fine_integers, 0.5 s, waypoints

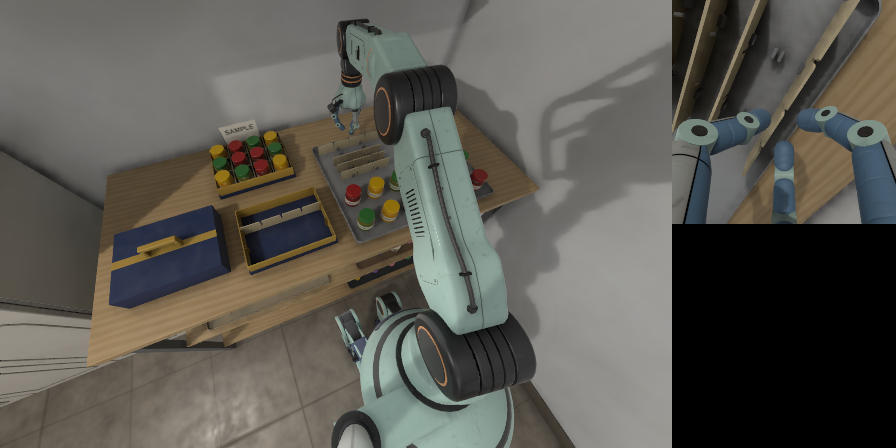R 633 -113 916, -1 0 -100, 100 -2 -1, 26, tips 0 -21 147, 18 11 146, -18 11 147. Base. Camera 37 185 1433, 44 -19 -88, -39 -92 0
63341,-11250,91573,-22328,-21961,115,2561,0,-2089,14674,1778,1070,14638,-1792,1052,14680,0,0,0

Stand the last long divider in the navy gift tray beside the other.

63849,-12112,89573,-22369,-22001,101,2586,0,-2086,14677,1792,1068,14634,-1837,1052,14594,9,-2,-2
